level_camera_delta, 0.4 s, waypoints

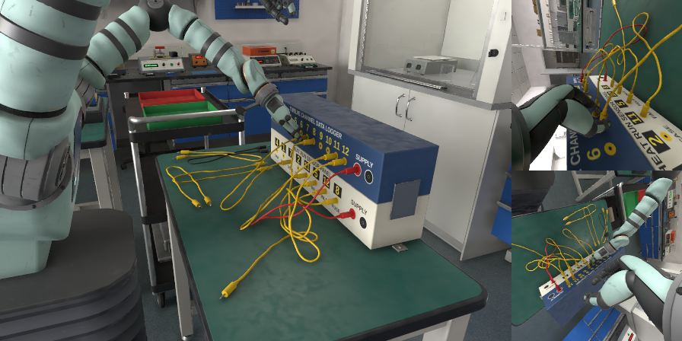R 54 6 693, 56 80 -21, -31 43 85, 9, tips 13 24 104, 13 54 105, 5 37 63. L 105 298 920, 63 77 11, -23 5 97, 7, tips 16 -26 104, 13 -55 106, 6 -38 53. Base. Camera 458, 0 39 92, 100 1 0

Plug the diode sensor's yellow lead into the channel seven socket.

R500500500500500500501t500500500i499501500m500500500 L488504494502474497504t497504500i499499500m499500507 B500500500
